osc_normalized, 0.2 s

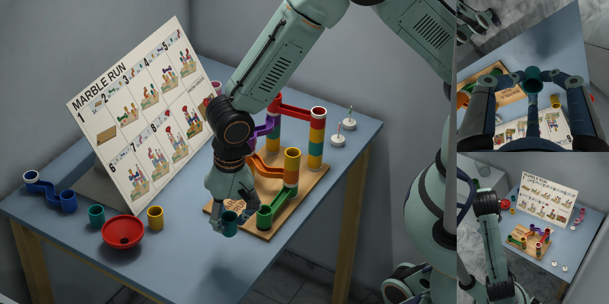R 299 372 127, 1 1 -100, 80 60 2, 27, tips 0 -22 144, 18 11 144, -19 11 144. Base. Camera -347 1207 1202, 47 -60 -65, -80 -61 -1

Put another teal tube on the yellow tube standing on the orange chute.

[0.004, -0.262, 0.115, -0.009, -0.002, 0.023, 0.83, 0.000, 0.000, 0.000, 0.000, 0.000, 0.000, 0.000, 0.000, 0.000, 0.000, 0.000, 0.000]
